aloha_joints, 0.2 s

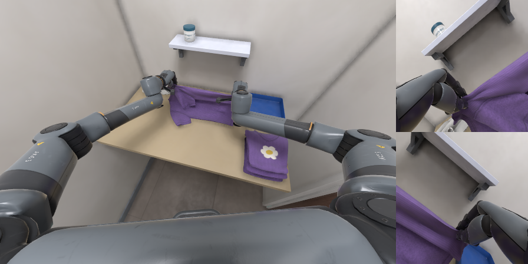R joints 42 58 -65 101 -5 -65 98, 684 -242 153, 46 -15 -87, 83 -29 49, 0, tips 15 39 124, 24 51 125, 6 53 126, -13 48 121. L joints 57 37 -68 66 10 -20 69, 798 85 152, 45 -16 -88, -83 29 -48, 0, tips 15 -37 124, 24 -53 126, 6 -53 126, -13 -48 121. Torso joints 684. Base. Head -4 55. Camera 123 -5 628, 57 -4 -82, -7 -100 0
[0.994, 0.650, -1.187, 1.155, 0.168, -0.350, 1.198, 0.00, 0.015, -0.037, 0.124, 0.024, -0.053, 0.126, 0.006, -0.053, 0.126, -0.013, -0.048, 0.121, 0.737, 1.018, -1.133, 1.762, -0.092, -1.140, 1.713, 0.00, 0.015, 0.039, 0.124, 0.024, 0.051, 0.125, 0.006, 0.053, 0.126, -0.013, 0.048, 0.121, 0.684, 0.000, 0.000, 0.000, -0.070, 0.958]

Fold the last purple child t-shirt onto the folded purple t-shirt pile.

[0.942, 0.664, -1.136, 1.199, 0.087, -0.357, 1.217, 0.00, 0.023, -0.081, 0.100, 0.022, -0.028, 0.112, 0.006, -0.038, 0.118, -0.013, -0.048, 0.121, 0.716, 1.026, -1.133, 1.794, -0.132, -1.160, 1.733, 0.00, 0.023, 0.081, 0.100, 0.022, 0.026, 0.112, 0.006, 0.039, 0.118, -0.013, 0.048, 0.121, 0.684, 0.000, 0.000, 0.000, -0.070, 0.957]
